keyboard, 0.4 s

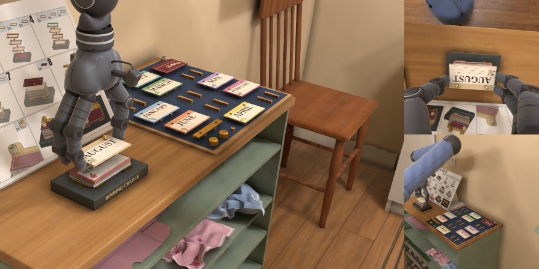R -150 468 838, 0 100 0, -52 0 -85, 96, tips 0 -59 177, 15 59 178, -15 59 178. Camera 1346, 3 46 89, 100 -7 0

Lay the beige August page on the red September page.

> f14 x15
